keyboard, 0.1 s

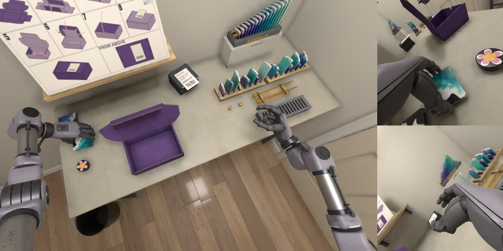R 274 611 282, -93 0 38, 38 0 93, 44, tips 15 17 124, 23 76 126, 5 76 125, -11 40 66, -27 38 59. L -510 794 236, 0 100 0, -96 0 -28, 85, tips 15 3 125, 25 -96 125, 5 -97 125, -15 -97 122, -37 -91 108. Base. Head 0 69. Camera 1661, 0 93 36, 100 0 0

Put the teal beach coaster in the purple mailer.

R> x1 L> d4 r10 s4 x15
